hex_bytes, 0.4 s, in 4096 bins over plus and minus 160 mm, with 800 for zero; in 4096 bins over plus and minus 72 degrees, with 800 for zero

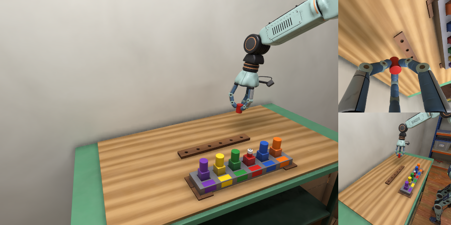R 281 373 842, -20 98 -6, -67 -18 -72, 20, tips 0 -16 146, 16 9 146, -17 10 146. Base. Camera 1376, -3 42 91, 100 6 0

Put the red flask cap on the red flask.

AC0C1B88B7AD8B6455F5F800800800800800800800800800800800800
